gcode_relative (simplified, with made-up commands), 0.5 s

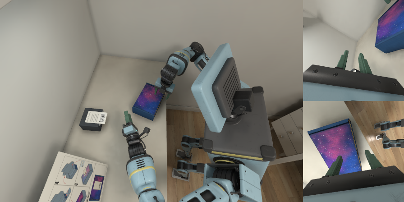R 463 -143 136, 4 -1 -100, -99 12 -4, 70. L 606 77 163, 56 -83 -4, -28 -15 -95, 32. Base. Camera 448 401 863, 7 -55 -83, -95 -29 11

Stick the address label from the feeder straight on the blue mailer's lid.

T2 G91 G1 X37.1 Y25.7 Z-11.7 A3.0 B2.1 C12.7 S31.7
